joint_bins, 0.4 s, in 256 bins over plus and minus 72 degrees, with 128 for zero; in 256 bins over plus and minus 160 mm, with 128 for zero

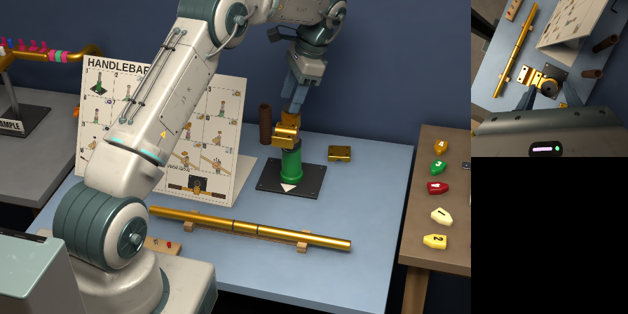R joints 13 55 -10 62 21 80 33, 652 -135 1011, -17 29 -94, 86 51 0, 54. Torso joints 607. Base. Camera -552 -461 1860, 73 28 -63, 31 -95 -6

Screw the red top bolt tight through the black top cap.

125 121 128 138 124 125 121 114 128 128 128 128
